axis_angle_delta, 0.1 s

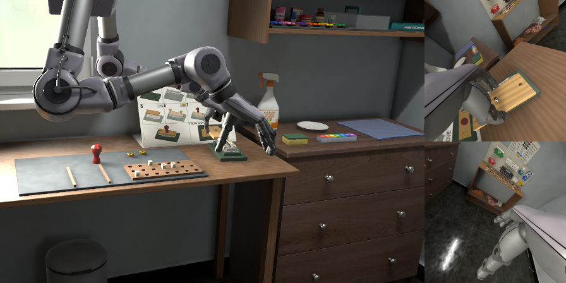R 386 -347 1072, 0 0 -100, 100 0 0, 96, tips 15 -12 123, 26 105 124, 5 106 125, -16 106 122, -40 102 103. L 452 408 903, 0 0 -100, -99 -11 0, 53, tips 15 -12 125, 23 -80 125, 5 -80 125, -12 -42 56, -28 -39 51. Base. Camera 131 -1409 1413, 16 94 -29, 99 -15 6

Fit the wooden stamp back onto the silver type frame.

right position: -0.2 -0.1 0.0; rotation: -0.37 0.93 0.01 0.1; thumb: 0.0 0.0 0.0
left position: -0.2 -0.1 -0.1; rotation: -0.35 0.93 -0.06 0.2; gripper: 3.8; thumb: 0.1 -1.9 -0.2; index: -0.1 0.9 -0.1; middle: 0.0 0.9 -0.2; ring: 0.0 0.1 0.0; little: 0.0 0.0 0.0
base: 3.7 1.0 0.0
